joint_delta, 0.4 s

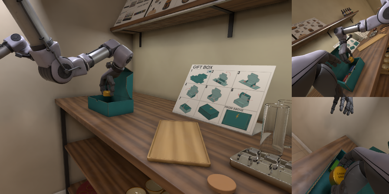R joints 25 -7 89 34 -103 -68, 522 -110 115, 0 5 -100, 14 99 5, 46, tips 14 15 124, 23 75 125, 5 77 125, -13 70 122, -33 70 109. L joints -10 14 138 56 -76 -34, 395 140 208, 25 -36 -90, -51 74 -44, 96, tips 15 12 123, 26 -106 124, 5 -107 126, -16 -106 122, -40 -103 103. Torso joints 658. Base. Camera -159 -817 266, 81 55 -18, 56 -83 1

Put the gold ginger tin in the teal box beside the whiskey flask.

R488508399498593434485t502515498i500494499m500492498r500500500l500500500 Lt500500500i500500500m500500500r500499500l500500500 B500500500
